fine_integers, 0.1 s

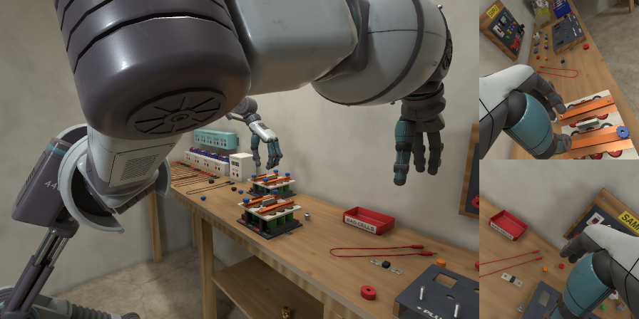R 583 -636 311, 0 0 -100, 100 0 0, 119, tips 21 -14 152, 30 130 154, 6 130 155. L 641 -104 236, -1 2 -100, -18 98 2, 36, tips 21 -30 153, 33 -86 154, 9 -86 154. Base. Camera -54 -834 464, 60 77 -20, 78 -62 -3
58326,-63557,31145,-22210,-22210,0,11900,2129,-1356,15192,2995,12961,15360,574,13030,15450,64101,-10414,23552,2827,-31154,-292,3586,2133,-3000,15313,3344,-8612,15430,871,-8639,15422,0,0,0

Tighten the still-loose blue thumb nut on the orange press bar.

58255,-63664,31168,-22222,-22207,2,11900,2125,-1353,15192,2996,12954,15362,572,13023,15453,65295,-10519,24152,7706,-30483,-171,3595,2122,-3043,15335,3348,-8558,15482,872,-8632,15426,-12,3,1
